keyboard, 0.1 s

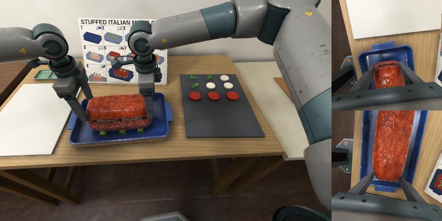R -60 453 413, 1 100 0, -8 0 100, 94. L -297 453 394, 0 100 -1, -8 1 100, 88. Base. Head -9 49. Camera 545, 0 76 65, 100 0 0

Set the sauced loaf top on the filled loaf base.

R> f4 x2 L> f4 x2
